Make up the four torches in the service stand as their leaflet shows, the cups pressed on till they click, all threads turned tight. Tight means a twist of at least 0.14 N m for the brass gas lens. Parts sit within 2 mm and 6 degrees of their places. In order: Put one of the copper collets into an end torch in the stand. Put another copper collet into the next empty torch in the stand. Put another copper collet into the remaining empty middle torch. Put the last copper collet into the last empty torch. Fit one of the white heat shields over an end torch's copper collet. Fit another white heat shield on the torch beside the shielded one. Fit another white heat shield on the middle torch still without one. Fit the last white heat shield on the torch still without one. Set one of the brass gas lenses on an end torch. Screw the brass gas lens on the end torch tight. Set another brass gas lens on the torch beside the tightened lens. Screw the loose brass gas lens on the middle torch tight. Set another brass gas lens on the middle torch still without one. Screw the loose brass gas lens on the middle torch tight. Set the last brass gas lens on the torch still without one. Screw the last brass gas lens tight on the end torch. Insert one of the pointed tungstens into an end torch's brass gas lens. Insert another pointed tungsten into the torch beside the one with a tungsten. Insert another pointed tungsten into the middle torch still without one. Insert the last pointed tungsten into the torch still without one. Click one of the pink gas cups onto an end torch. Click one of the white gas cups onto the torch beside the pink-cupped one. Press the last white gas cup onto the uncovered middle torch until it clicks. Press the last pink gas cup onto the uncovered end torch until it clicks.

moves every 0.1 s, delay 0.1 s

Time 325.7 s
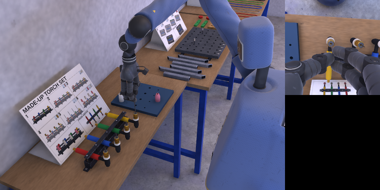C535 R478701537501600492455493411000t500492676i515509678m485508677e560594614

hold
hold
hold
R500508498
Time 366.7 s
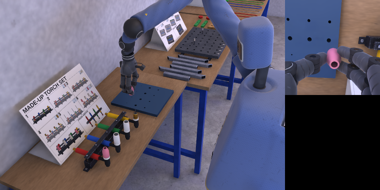C535 R474717576500600500455500411015t500480676i515518678m485517678e568606629

R505478450e490488485
R505479450e490489485
R505479451498500500500e490489484
R505480451
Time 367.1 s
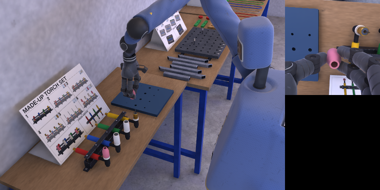C535 R477709555500600499455499411015t500480676i515518678m485517678e564599622

R505484453
R505491459
R503503475
R501513490
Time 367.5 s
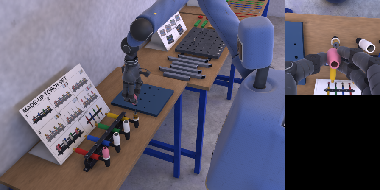C535 R480704537500600499455499411015t500480676i515518678m485517678e559595614

R500514498e495508504
R500508499
R501503498
hold
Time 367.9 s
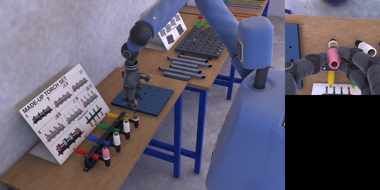C535 R480709536500600498455498411015t500480676i515518678m485517678e556597614

R500500499
hold
hold
hold
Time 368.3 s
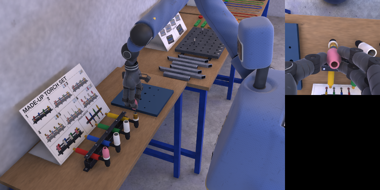C535 R480709536500600498455498411015t500480676i515518678m485517678e556598614

R501508498499500499500
R500517497498500499500
R500519498
R500515499
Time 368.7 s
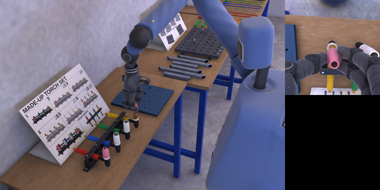C535 R480714536501600496455497411015t500480676i515518678m485517678e554600616

R501512499500500500500
R501511498
R500513499e495506502
R500515499
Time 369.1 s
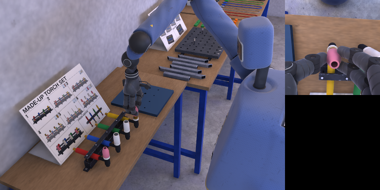C535 R480720536502600496455497411015t500480676i515518678m485517678e551604617

R500513498
R501510498
R501508499
R501511499
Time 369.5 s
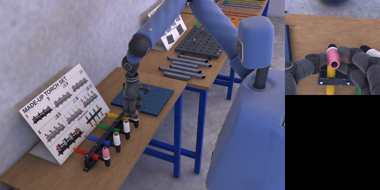C535 R480724536501600496455497411014t500480676i515517678m485517678e549606618

hold
hold
R501506499
R501502499
R501499498
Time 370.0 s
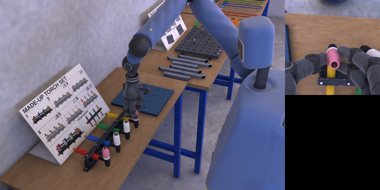C535 R480724536501600495455496411014t500480676i515517678m485517677e549607618

R501496498
R501496498
hold
hold
hold
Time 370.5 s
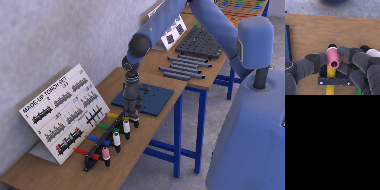C535 R480724536501600496455497411015t500480676i515517678m485517678e549607618

hold
Rt500512496i500491497m500491497
R500498499t500500499i500499500m500499500
Rt500499500i500501500m500501500
Rt500498500i500503500m500503500
Rt500497500i500504500m500504500
R501498499t500495500i500506500m500506500
R501491498i500505499
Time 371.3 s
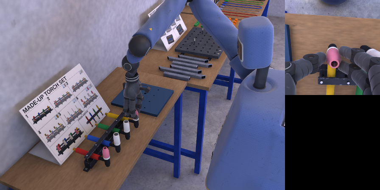C535 R480724536501600496455497411023t500476676i515521679m485521678e549606618

R500483498t500499500i500503499e506491496
R500477498e509488495
R501475498e509489496
R500473500e510489497
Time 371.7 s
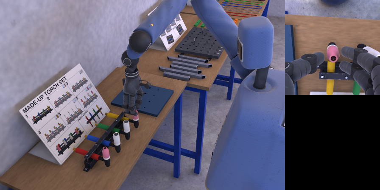C535 R480717536501600496455497411029t500474676i515525678m485525678e552603617

R501471502t500498500i500502500m500502499e512487497
R505465506e519485498
R510460512501500500500t500495500i500504500m500504500e526483500
R515461520502500500500t500495500i500504500m500505500e533483503
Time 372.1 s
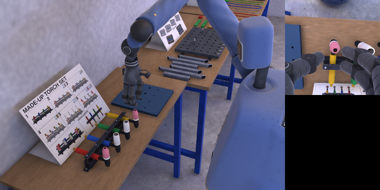C535 R481703538501600496455497411032t500472676i515527678m485526677e559597616

R519467526502500500500t500495500i500504500e536484505
R519473527502500500500t500495500i500505500m500506500e541479499
R518478525503500500500t500496500i500505500e538478495
R514483518t500496500i500504500m500504500e527486498
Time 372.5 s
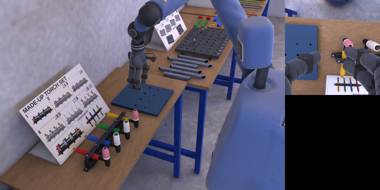C535 R488690550500600498455498411043t500466676i515532678m485532678e575588617

R509489512i500503500e516495502
R504495507
R502498501501500500500
R501498498
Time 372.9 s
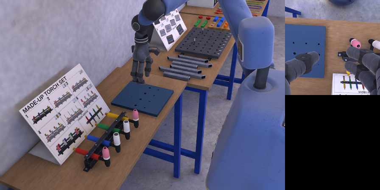C535 R492687555500600499455499411049t500463676i515535678m485535678e583585617

hold
hold
hold
hold
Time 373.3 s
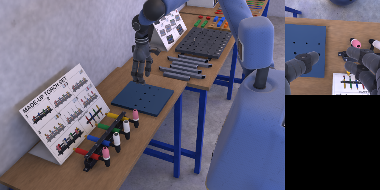C535 R492686555500600500455500411050t500463676i515536678m485535678e584584617

hold
hold
hold
hold
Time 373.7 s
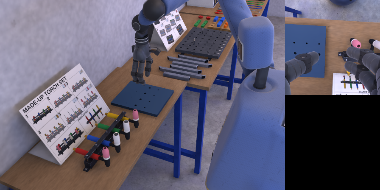C535 R492686555500600500455500411050t500463676i515536678m485535678e584584616

hold
hold
hold
hold
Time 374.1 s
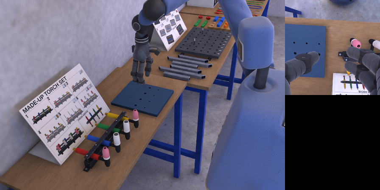C535 R492686555500600500455500411050t500463676i515536678m485535678e584584616

done
